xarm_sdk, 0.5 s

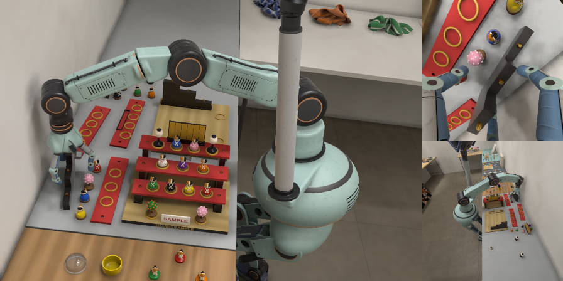R 437 473 799, -6 -5 -100, 77 63 -8, 97, tips 0 -56 147, 49 28 147, -49 28 147. Base. Camera -382 1190 1808, 36 -69 -63, -83 -54 11
arm.set_servo_cartesian([436.8, 472.8, 798.9, -175.3, -0.1, 129.5])
arm.set_gripper_position(578)
arm.move_thumb(0.0, -56.1, 146.6)
arm.move_index(48.8, 28.3, 146.9)
arm.move_middle(-48.9, 28.0, 146.9)
base.move(0.0, 0.0, 0.0)

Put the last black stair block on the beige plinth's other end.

arm.set_servo_cartesian([436.8, 472.8, 798.6, -175.4, -0.1, 129.5])
arm.set_gripper_position(388)
arm.move_thumb(0.0, -42.7, 150.9)
arm.move_index(33.1, 18.8, 147.0)
arm.move_middle(-33.1, 19.4, 147.1)
base.move(-0.1, 0.0, 0.0)
